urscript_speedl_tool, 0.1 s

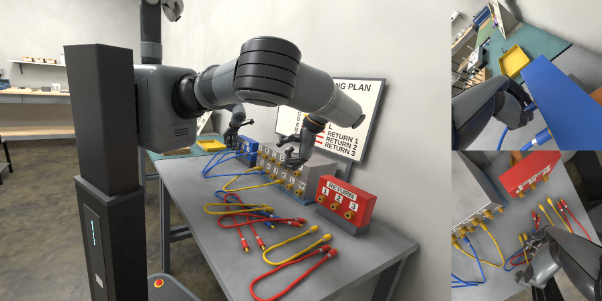R 215 222 713, -63 50 60, 35 87 -35, 48, tips 17 14 123, 26 79 124, 6 79 125, -13 40 67. L 65 376 1248, 8 98 -16, 47 -18 -86, 9, tips 16 -36 122, 25 -62 125, 6 -60 124, -14 -43 56. Base. Camera 1279, 2 30 95, 100 -8 0

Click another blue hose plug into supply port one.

speedl(in_tool([0.000, 0.000, 0.000, 0.00, 0.00, 0.00]), a=5) # right
rq_move(127) # right
set_thumb([0.000, 0.000, 0.000]) # right
set_index([0.000, 0.000, 0.000]) # right
set_middle([0.000, 0.000, 0.000]) # right
set_ring([0.000, 0.000, 0.000]) # right
speedl(in_tool([0.002, -0.009, 0.002, -0.09, -0.01, 0.00]), a=5) # left
rq_move(255) # left
set_thumb([0.000, 0.000, 0.000]) # left
set_index([0.000, 0.000, 0.000]) # left
set_middle([0.000, 0.000, 0.000]) # left
set_ring([0.000, 0.000, 0.000]) # left
set_base([0.000, 0.000, 0.00])
